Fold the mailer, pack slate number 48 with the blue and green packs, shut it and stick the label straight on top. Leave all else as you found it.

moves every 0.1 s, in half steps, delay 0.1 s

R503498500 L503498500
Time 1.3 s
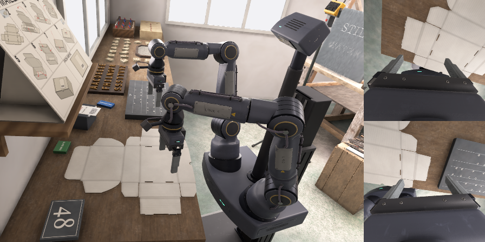C532 R487643518500600500463500593110e562586541 L508649423500600500463500593110e584587405

R503496500 L503496500
R503486500e498488499 L503488500e500488500
R503474500e498476499 L503476500e500476500
R501464498e500464500 L503464500e500464500
R503456500e498460499 L503456500e500460500
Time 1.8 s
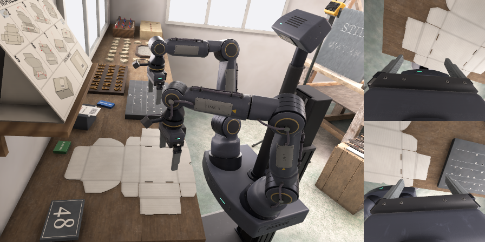C532 R487638518500600500463500593110e562581541 L508644423500600500463500593110e584582405

R503446500e498456499 L501444498e500456500
R503448500e500458500 L503448500e499458502
R501454498e497458500 L503454500e499458502
R501458498e497458500 L503458500e498458499
R503456500e500458500 L501456498e498458499
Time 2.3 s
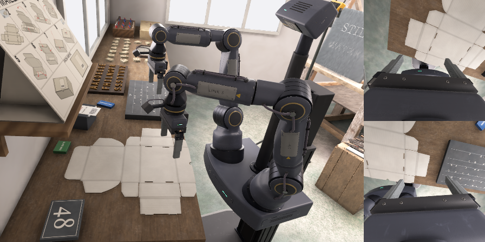C532 R487626517500600500463500593110e562572541 L508633423500600500463500593110e584573405

R503458500e500458500 L501460498e500458500
R503458500e500458500 L503460500e499458502
R503456500e498456499 L503456500e500458500
R503458500e498458499 L503456500e498460499
R503456497e500458500 L503454500e500458500
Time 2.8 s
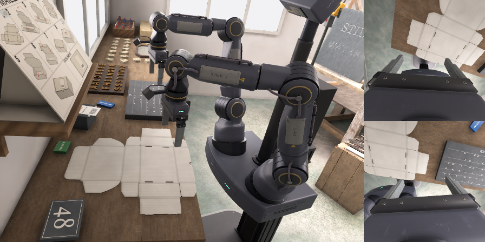C532 R487614518500600500463500593110e562558540 L508620423500600500463500593110e584560405

R503458500e500458500 L503458500e499458502
R503456500e500458500 L501456498e499458502
R503458500e500458500 L501460498e498458499
R503458500e498458499 L503458500e498458499
R503456500e498458499 L503458500e500458500
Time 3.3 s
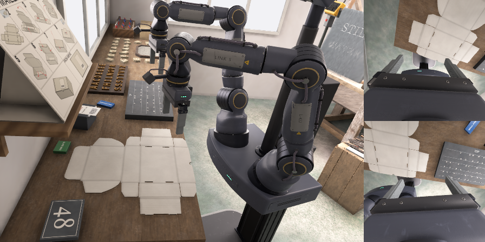C532 R487603518500600500463500593110e562547541 L508609423500600500463500593110e584548405

R503458497e498458499 L503458500e500458500
R503466500e500458500 L503466500e498458499
R503476500e500466500 L503476500e498466499
R503488500e500482500 L503488500e500482500
hold
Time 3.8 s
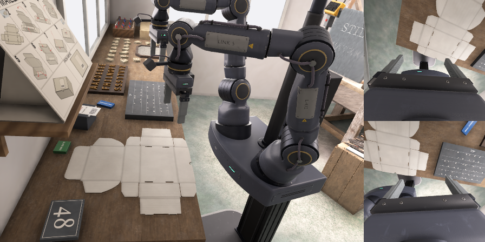C532 R487596518500600500463500593110e562538541 L508602423500600500463500593110e584539405

hold
hold
B500501492
B499502477
B497503459
B497504446
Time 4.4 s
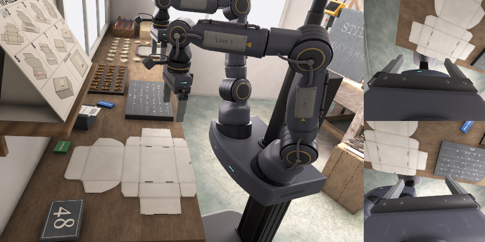C532 R489596521500600500466500594110e564538541 L506602425500600500466500594110e582539405

B497504438
B497504440
B497504446
B497503460
B498502477
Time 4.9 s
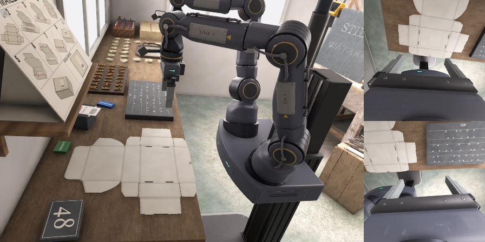C532 R503596543500600500486500599110e582538547 L501602446500600500486500599110e571539410

hold
hold
hold
hold
R501504496500500497460 L503504497500500500460
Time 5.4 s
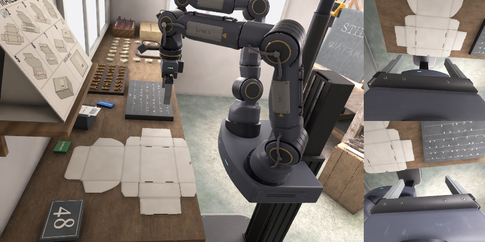C532 R507596546500600500490500599110e585538548 L501602449500600500490500599110e569539411

R487532478500498484500 L490536484502502501500
R472564459502498470500 L479572469
R462582446502498464500 L473592461503504500500
R464582447502498467500 L475590462503504500500
R468580448501496469500 L476588463503504500500
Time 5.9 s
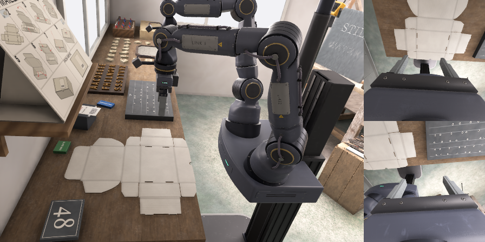C532 R500609538521598501489502599083e562541543 L496617443500600501492499600071e564542409

R467580447500496473500 L478588465
R465582449499498480500 L476588463503504500500
R464584447498498487500 L476588463504504501500
R464584447497498495500 L476588463503504503500
R465586446497498500500 L476588463
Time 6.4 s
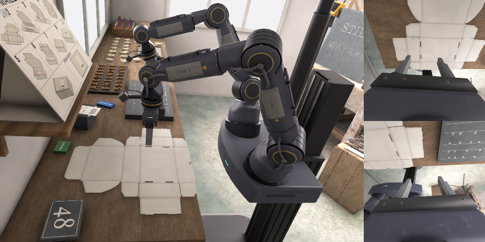C532 R491630525540592501487505599070e542550537 L489639435501600504495496600070e556546408

R464588444496498507500 L476588463502504501500
R461588445495498515500 L476590463503504500500
R459588443493498523500 L475590462504504501500
R461588445494498529500 L475586465
R464588444494496534500 L481572470502502501500
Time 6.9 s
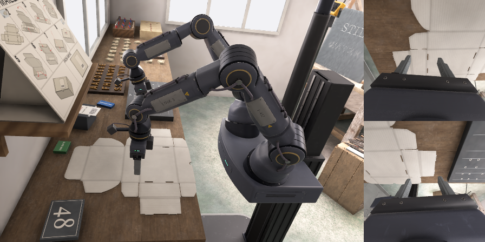C532 R480653511532595498484507599070e529561531 L482663425500600506499494600070e543557405

R464582447494496537500 L484554478502502501500
R468572454493498536500 L492530488
R476554466494498529500
R487528481497498516500
R497508495499500507500
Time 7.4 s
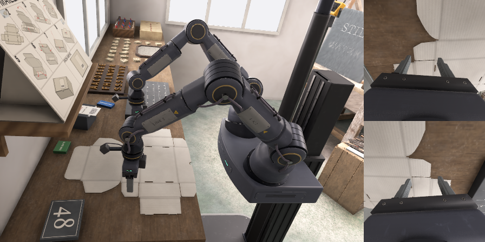C532 R471674498504600493480507598070e524565526 L479676420500600507500493600070e536565403

R500498500
hold
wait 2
L503498500
R503496503 L503496500
hold
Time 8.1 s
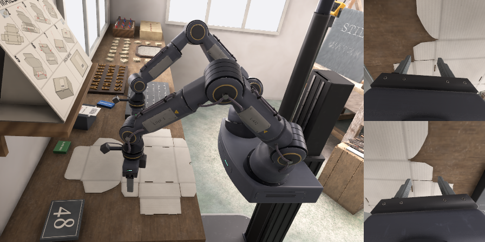C532 R471675497501600493479507598070e524565525 L479675420500600507500493600070e536565403

hold
hold
R501522493 L503522497
R501544490500498500500 L502544494
R499548492 L502548494
R500536497 L501534498
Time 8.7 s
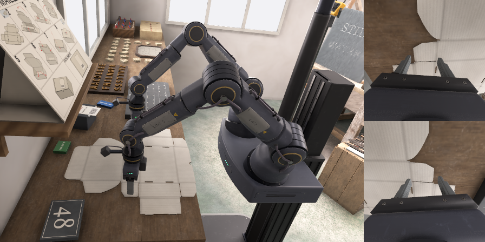C532 R471680497501600493479507598070e522567524 L479680420500600507500493600070e535567402

R503524500 L504524501
R504520495 L505520504
R505512485 L501512514
R505508476 L499508523
R505506476496500502500 L497506524503500503500
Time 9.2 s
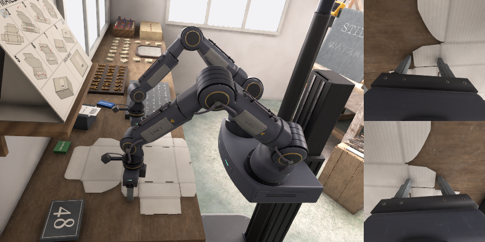C532 R471686496501600495479505598071e520571521 L479686420500600505500495600071e532570405

R504502483493500508500 L500502518505500510500
R503500487491500516500 L499500513506500518500
R503496487489502525500 L499496513506498527500
R501494487489510528500 L497494513505490531500
R499492486490518526500 L494492513503482530500
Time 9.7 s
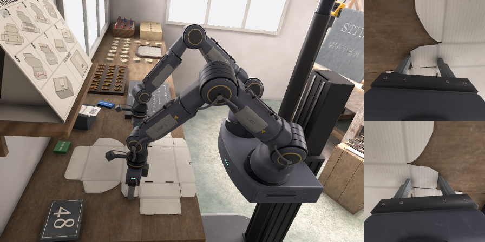C532 R471685494487599492480505598071e523566520 L479685421486599505498495600071e535565407

R498488485493520520500 L495488515503480521500
R499480483494516513500 L496480517504486514500
R503466479492508503500 L497466521507492504500
R504454471488502495500 L498454530513498498500
R507448458481498489500 L497446543521502494500
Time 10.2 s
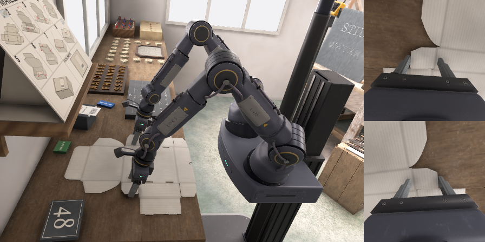C532 R470680493475596492493507600072e528560517 L477680422474596503485493599072e539560411

R508448448476496485488 L497448553528504490488
R509460441473494479500 L494460559532506485500
R508466448471492475475 L495466551533508484475
R509480453473488476500 L498480548531512482500
R508492454474488478472 L499492547529512482481
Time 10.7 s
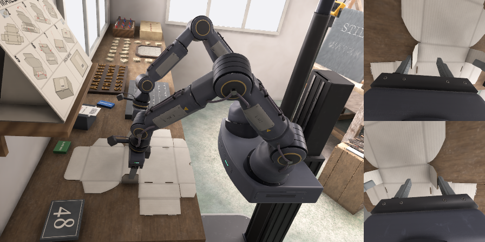C532 R471670481492596472492528596060e526563530 L476670434486595526488472595051e540563398

R508510454479492482500 L499510547525508487500
R507524456484496488500 L498524546518504494500
R509536463490498496500 L498536538511502499500
R506542471 L499542531
R504536480 L500536521
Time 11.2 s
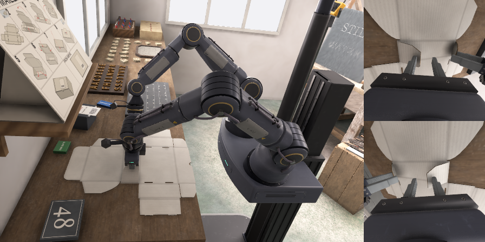C532 R472674471505591458490542590039e520571531 L475674445495591542490458590040e534571395

R503528487 L501526514
R502518491 L501518508
R502514494 L502514504
L502506501
hold
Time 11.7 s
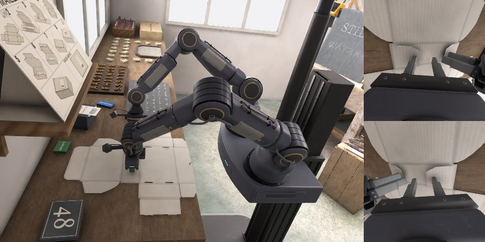C532 R473681467505591458490542590039e517576528 L475681448495590542490457590040e530575397

hold
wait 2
L502502501500500500500
hold
R502498501503500500500 L501498498497500500500
R501472511514500502500 L504474490487500499500
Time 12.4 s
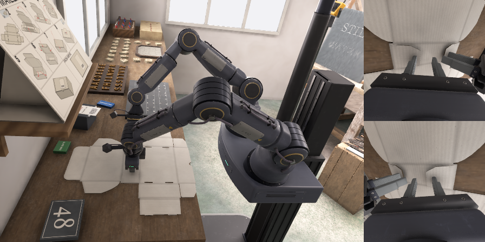C532 R473681467504591458490542590039e517576528 L475681448495591542490458590039e530575398

R499444523526500504500 L504444477476500497500
R498422538530500505500 L507422461469500497500
R504424554531500503530 L515424449469500497530
R537450558523502501500 L548452454477498499500
R576484553513504501500 L585484463486496498500
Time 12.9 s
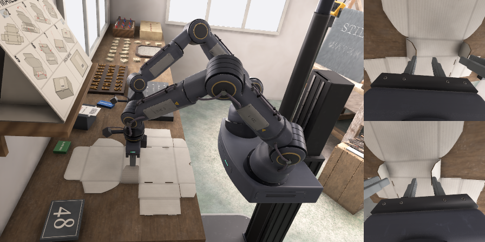C532 R473666476502598480490520597039e525563521 L477666440497598520489480597040e537563406

R596506549507506501500 L604506471491494498500
R599516551507506501500 L609514473494494498500
R596522549507506501500 L604520471494494498500
R597524550508506499500 L603524473493494499500
R594524550507506498500 L603526473493494499500
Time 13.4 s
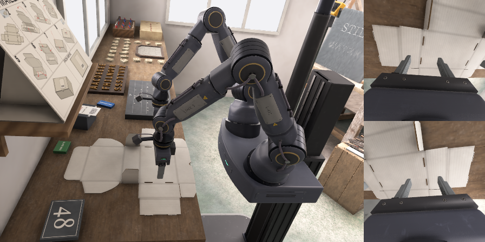C532 R498669490500599487495513599069e538551526 L504669432498599513484487598070e550551404

R594526550506504500500 L603526473493494499500
R587538546507504501500 L596536475493494499500
R575544539507506501500 L582544479494496498500
R544530522 L549532487
R518510507
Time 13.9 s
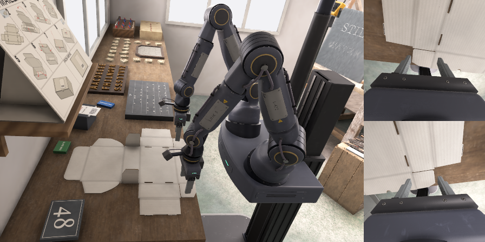C532 R520678501500600493500507600069e543547525 L528678425498600507479492598070e556547406

hold
hold
L503498500
hold
R500500500
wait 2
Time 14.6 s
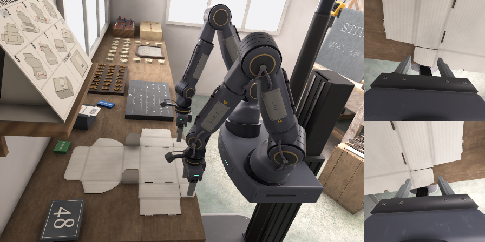C532 R520679502500600493500507600069e543547524 L529679425499600507479493598070e555547407

hold
R501522498 L500522497
R500542497 L497542495
R498542496 L497542497
R502524494 L500526503
R506510487500500500500 L501512514
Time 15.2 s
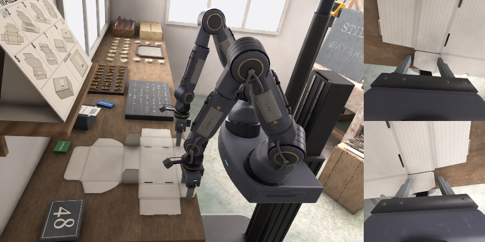C532 R519685501500600493500507600069e537552521 L528685424499600507479493598070e548552408

R507508477 L500508524
R507506477497500495500 L500506524503500497500
R506502484495500490500 L501504517507500492500
R505500488493500483500 L502500513510500485500
R506496490494498476500 L504496511513502476500
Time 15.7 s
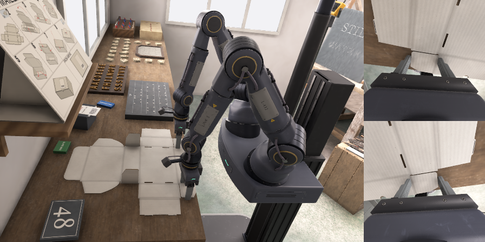C532 R520686499503600496499504600071e536553517 L527686426502600504479496598072e547552412

R508494488495490472500e472526550 L505494512512510474500
R508492488495482472500e473528540 L505492515512518474500
R508486488496482478500 L505488515509520481500
R507480485495486488500 L504480517508516488500
R507468480491492498500 L503468521508508499500e514490481
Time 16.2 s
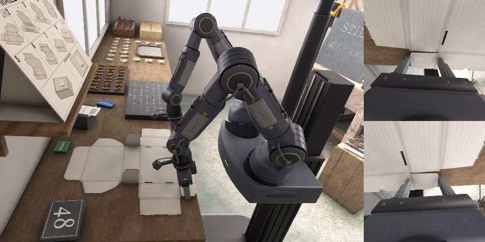C532 R521684499526596498488505599071e531557526 L529684427525597507491495599072e544557403

R508458473486496504500 L499456528512502508500
R507450461478500507500 L497450540518500513500
R508450448472502510488 L496450550525498517488
R509458441467506514500 L494458559530496521500
R506466450467508516475 L495466551530492523475
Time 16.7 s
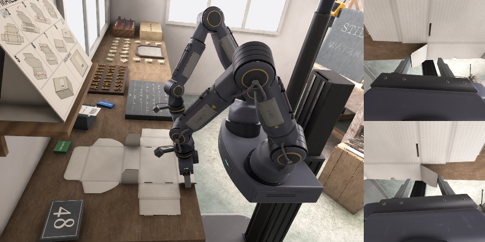C532 R522674493522597488486515598070e539551531 L528674433519597516493485599070e552551398

R507480453467510519500 L495480549526490525500
R505494454470512519492 L495494546524488524486
R505510454475508513500 L495510546521492518500
R506524457483504504500 L497524543516496509500
R506536463492502501500 L497536537
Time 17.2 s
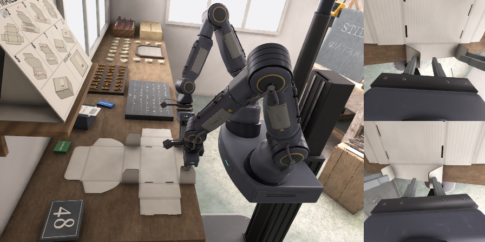C532 R523671479505592460490540591040e540552539 L526671447496592540491460591040e554552391

R505542470 L499540528
R506538478 L500536521502500501500
R503528487 L501528514
R504518493 L501520508
R501512496 L503512505
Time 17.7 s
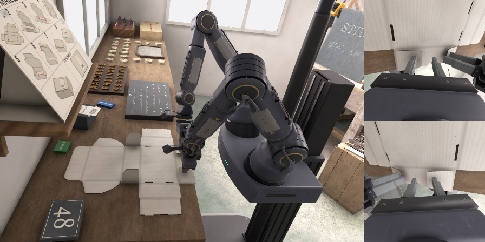C532 R524680473505591458491542590040e532558534 L526679453496591542490457590040e546558394

R503506497 L503506503
hold
hold
R501502498
hold
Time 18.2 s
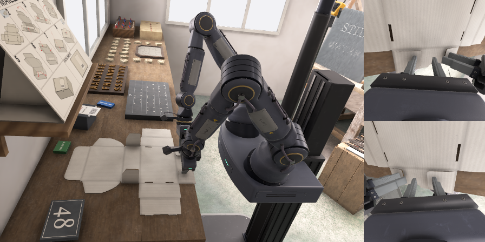C532 R524681472505591459491541591040e531559533 L525681453495591542490458590040e544559395

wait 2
R502498501500500500500 L503498500498500499500
R499474510511500502500 L504474490486500498500
R499446523526500504500 L506446478476500497500
R500424540530500505500 L509424463470500498500
R492422552530500505530 L505422446469500497529
R461452554523502501500 L475450441477498496500
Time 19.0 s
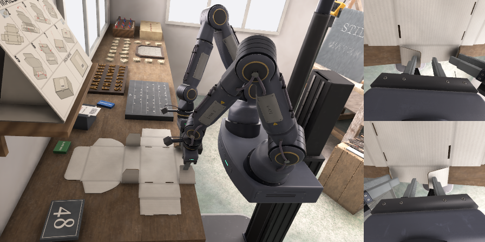C532 R523671477503596472490528596040e544547525 L526671448497596528490472595040e556547405

R433484550513504501500 L444484436486496498500
R422506557508506499500 L434508427491494498500
R429514563507506501500 L445514423493494499500
R441518571507506501500 L459518416494494500500
R449522574507506501500 L466522415494494500500
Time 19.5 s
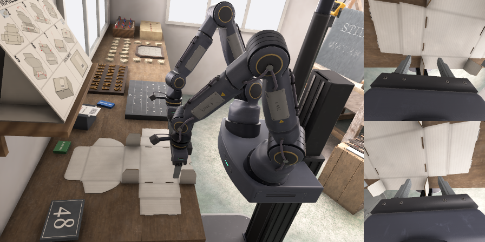C532 R506667494501599485494515599070e544547528 L513667429498599514485486598069e557547402

R450526579507506501500 L468528411493494499500
R452532577507506501500 L470532416493494499500
R457542574507506501500 L475542420493494499500
R469548563507504501500 L484548430493496499500
R484532539 L494532458494498500500
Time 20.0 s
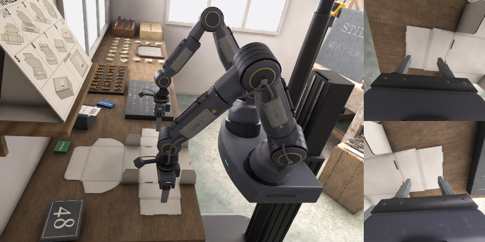C532 R493676514501600492499508600070e535555533 L505676406499600509480491598069e549554396

R495512515 L499510486
L503498500
R503498500
hold
hold
hold
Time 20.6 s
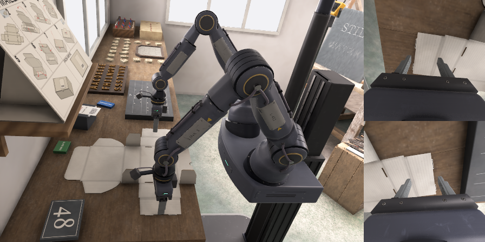C532 R492679517500600493499507600070e534556533 L504679403499600507479493598069e548555395

R503498500
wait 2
R503518500 L503518500
R504536498 L504536501
R504536498 L503538503
R503524497 L502526504
R503510487 L501510514
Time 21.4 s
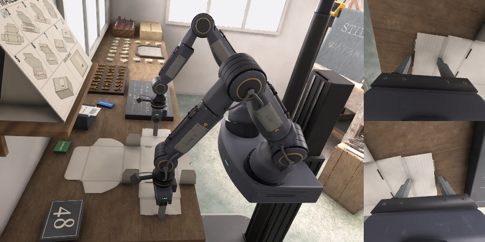C532 R492685517501600493499507600070e531559532 L504685403499600507479493598069e544559396

R504506477 L500508524
R505504476498500496500 L500506524504500495500
R505502485497500492500 L501502517507500492500
R504498490494500482500 L501500511510500485500
R505494491495496475500 L502496513511504478500
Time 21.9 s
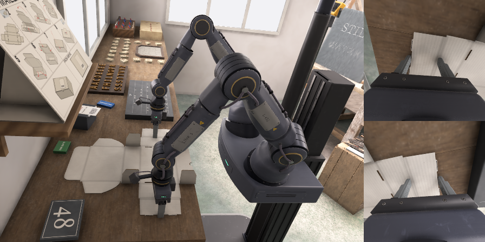C532 R493686515504600495500505600072e529560530 L504686405503600505479496598071e542560398

R506492490495488472500 L505494512511512472500
R509490489497482473500 L507492514511520472500
R510488488497482479500 L507486514507520480500
R509482487498484485500 L505480515505516488500
R507468482495490496500 L503468521504508498500
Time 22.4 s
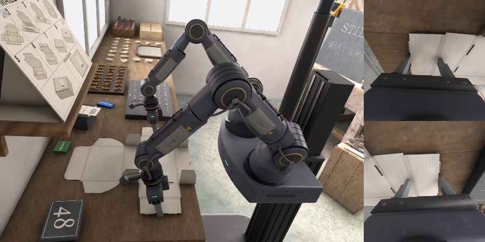C532 R494684515525597497490505599072e525565530 L505684405524597508489495599071e538565397

R507456474496496505500 L500458527505502507500
R507448458495500512500 L497448543504500511500
R507450443494500513500 L495448557504500514500
R509460431493502518500 L495460570503498518500
R509472428493504520500 L494474571502496523500
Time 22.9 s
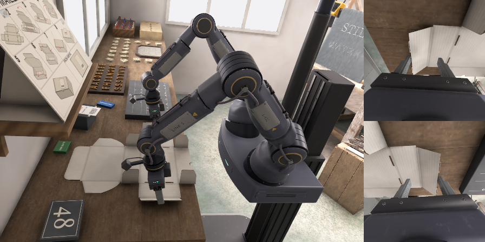C532 R495672507519598497486505599071e533555527 L505672413518598507492495600070e546555401

R509484431495506524500 L493484569502494525500
R508492438495506524500 L494490561502494525500
R505480467496504517500 L498480533501496517500
R500466506 L502466494
R495470549 L507470453
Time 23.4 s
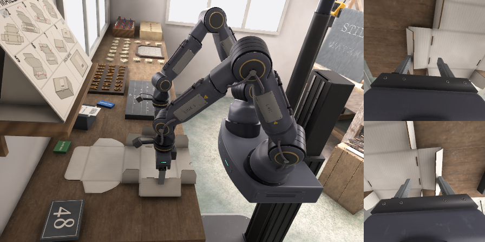C532 R496668494501600494489506599071e539550522 L503669426500600507489493599069e551550407

R494488577 L510490424500500500500
R492514588 L511516411
R493538584 L511538417
R496564550 L508562451
R498574517500500500460 L503572484500500500460
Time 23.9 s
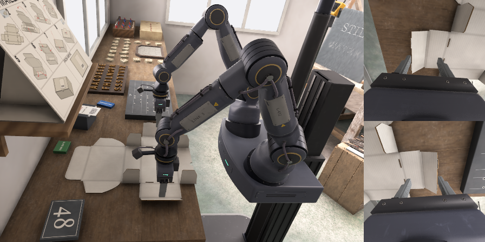C532 R494670513501600493489507599070e539552533 L505670407499600507489493599069e553551396

R502550491504500501460 L501550508496500499460
R503510479509500502460 L499512520492500501460
R508490470509500502500 L501490530489500501500
R508490467509500502460 L501488533490500499460
R505494476506500500470 L499494526496500499463
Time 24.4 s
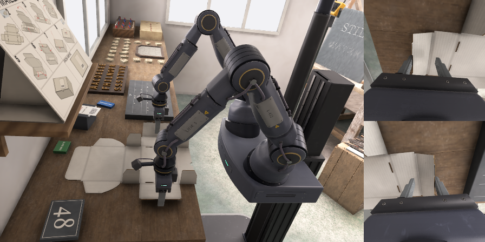C532 R494678510500600497489503599043e535554527 L505678409499600502489498599051e548554401

hold
hold
R503500500500500500486 L502498501500500500486
hold
hold
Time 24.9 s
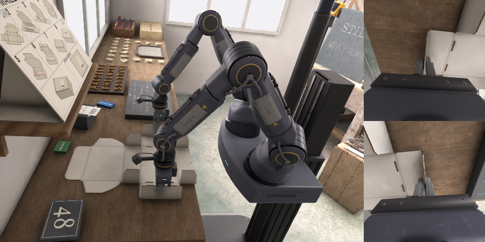C532 R494677507500600500489500599002e535553523 L504677413500600500489500599002e547553405

hold
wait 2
R504480490 L504482498
R507462480 L505462497500500500500
R510452467504500501500 L507452501494500500500
R510452455510500501500 L505452507490500499500
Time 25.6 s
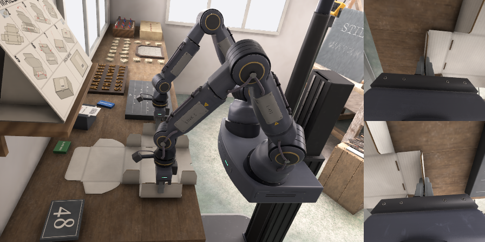C532 R495673505500600501490499599002e539550521 L505672412500600499489501599002e551550405

R510454445511500502500 L503454518487500499500
R510456440513500501500 L502458523487500499500
R511464438511500502500 L501466530487500499500
R511474438511500502500 L501472533487500499500
R509480441511500502500 L500480534489500498500
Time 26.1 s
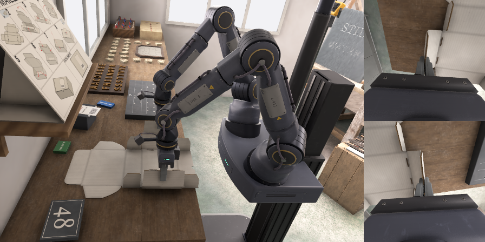C532 R497663492499599512490488599002e544547511 L505663416501599488489512599002e556546412

R508488451509500502523 L499486531492500501523
R506494471 L501492520
L502496510500500500500
hold
R500500500 L502500501500500500500
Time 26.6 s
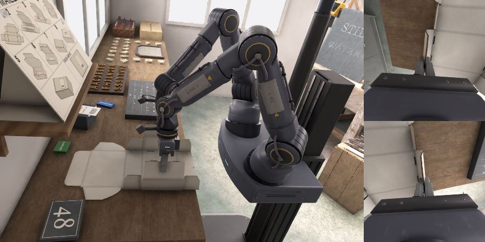C532 R499660483498598519490480598018e546547503 L505660422502598481489519598019e556545418

hold
R500498503497500500525 L503498497502500501525
R501494517489500498500 L504494483511500502500
R499486531479500497500 L506486468521500503500
R500468534476500497500 L505468467526500504500
